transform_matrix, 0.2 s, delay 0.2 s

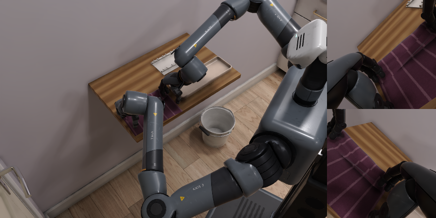R 503 -32 887, -5 1 -100, 97 -24 -5, 52, tips 17 12 124, 27 81 124, 6 81 124, -13 40 67. L 579 143 885, -5 3 -100, -88 48 6, 52, tips 17 -12 124, 27 -81 125, 6 -81 125, -13 -40 66. Base. Camera 61 722 1887, 34 -53 -78, -85 -52 -1
right matrix: 0.240 0.969 -0.052 0.503 0.971 -0.240 0.012 -0.032 -0.001 -0.053 -0.999 0.887; gripper: 0.052; thumb: 0.017 0.012 0.124; index: 0.027 0.081 0.124; middle: 0.006 0.081 0.124; ring: -0.013 0.040 0.067
left matrix: -0.481 -0.875 -0.046 0.579 -0.877 0.480 0.034 0.143 -0.008 0.056 -0.998 0.885; gripper: 0.052; thumb: 0.017 -0.012 0.124; index: 0.027 -0.081 0.125; middle: 0.006 -0.081 0.125; ring: -0.013 -0.040 0.066
base: 0.000 0.000 0.000

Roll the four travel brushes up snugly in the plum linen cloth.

right matrix: 0.237 0.968 -0.083 0.480 0.972 -0.236 0.025 -0.019 0.005 -0.086 -0.996 0.886; gripper: 0.053; thumb: 0.017 0.012 0.123; middle: 0.006 0.082 0.124; ring: -0.013 0.040 0.066
left matrix: -0.480 -0.874 -0.074 0.560 -0.877 0.477 0.052 0.153 -0.010 0.090 -0.996 0.884; gripper: 0.053; index: 0.027 -0.082 0.125; middle: 0.006 -0.080 0.125
